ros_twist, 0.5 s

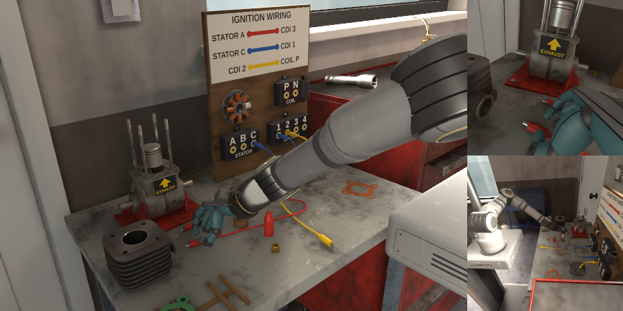R 463 345 11, 11 55 -83, 98 -19 0, 10, tips 14 23 90, 15 56 92, 6 36 62. Base. Camera -74 629 440, 75 -53 -39, -59 -81 -5

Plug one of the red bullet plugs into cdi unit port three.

twist: {linear: {x: -0.002, y: 0.001, z: -0.024}, angular: {x: 0.00, y: 0.00, z: 0.00}}
gripper: {position: 0.010}
thumb: {thumb_x: 0.000, thumb_y: 0.000, thumb_z: 0.000}
index: {index_x: 0.000, index_y: 0.000, index_z: 0.000}
middle: {middle_x: 0.000, middle_y: 0.000, middle_z: 0.000}
cmd_vel: {linear: {x: 0.000, y: 0.000}, angular: {z: 0.000}}
